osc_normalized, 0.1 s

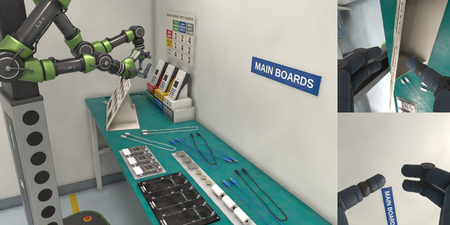R 387 -233 1265, 98 -4 19, -19 1 98, 21, tips 0 -20 129, 12 18 130, -12 18 130. L 562 232 1096, -43 24 -87, 76 -42 -49, 35, tips 0 27 145, 12 -25 146, -12 -25 146. Base. Camera -387 -1323 1557, 58 72 -38, 78 -63 0

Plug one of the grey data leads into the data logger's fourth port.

[0.000, 0.000, 0.000, 0.000, 0.000, 0.000, 0.67, 0.000, 0.000, 0.000, 0.000, 0.000, 0.000, 0.000, 0.000, 0.000, -0.024, 0.015, -0.048, 0.000, 0.000, 0.000, 0.43, 0.000, 0.000, 0.000, 0.000, 0.000, 0.000, 0.000, 0.000, 0.000, 0.000, 0.000, 0.000]
